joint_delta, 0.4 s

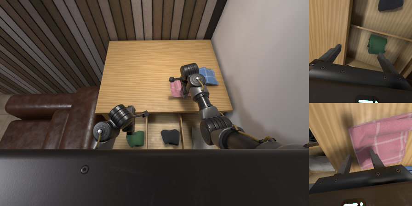R joints 27 -2 -11 68 -5 -94 -80, 574 -187 846, 1 -6 -100, 99 10 1, 53. L joints -8 -1 -16 119 -33 -97 -42, 368 113 891, 27 -7 -96, -96 -2 -26, 110. Torso joints 901. Base. Head 0 62. Camera 114 0 1578, 47 0 -88, 0 -100 0

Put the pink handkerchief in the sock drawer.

R511497500470501512502500 B500500500
